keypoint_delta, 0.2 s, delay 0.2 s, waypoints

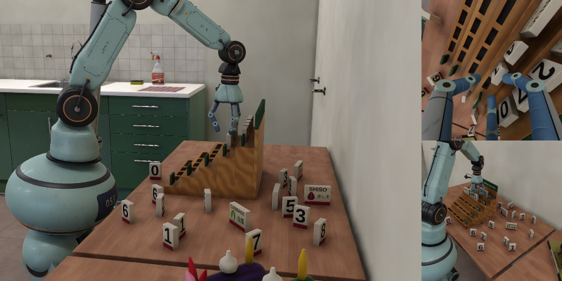R 56 311 1442, -5 100 -1, 99 5 -14, 45, tips 0 -31 147, 26 15 147, -26 15 146. Base. Camera 1333, 0 24 97, 100 0 0

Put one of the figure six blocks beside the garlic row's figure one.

R436506424500499496492500523t500500500i500500500m501500500 B500500500
